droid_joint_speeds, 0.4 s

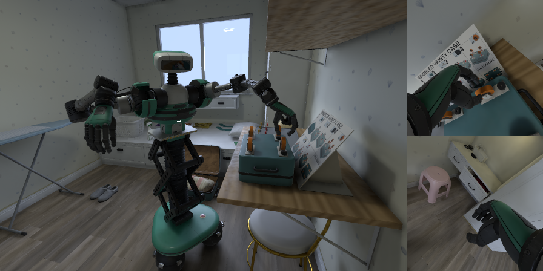R joints 133 98 -107 115 -114 87 -131, 423 -490 1116, 1 1 -100, 82 -57 0, 42, tips 15 18 125, 21 75 125, 4 76 125, -12 76 122, -28 78 109. L joints 109 16 -105 56 72 -79 77, 686 148 1078, 0 -1 -100, -81 -59 1, 27, tips 14 -26 124, 24 -68 125, 7 -68 125, -10 -40 64, -21 -39 59. Torso joints 287. Base. Camera 1103 -626 1336, -75 59 -30, 63 78 -4

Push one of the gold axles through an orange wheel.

[-0.01, 0.00, -0.01, 0.00, -0.01, -0.02, 0.01, 0.56, 0.000, 0.000, 0.000, 0.000, 0.000, 0.000, 0.000, 0.000, 0.000, 0.000, 0.000, 0.000, 0.000, 0.000, 0.000, 0.12, 0.03, 0.01, 0.12, 0.07, -0.11, 0.03, 0.72, 0.000, 0.000, 0.000, 0.000, 0.000, 0.000, 0.000, 0.000, 0.000, 0.000, 0.000, 0.004, 0.000, 0.000, 0.000, 0.005, 0.000, 0.000, 0.000]
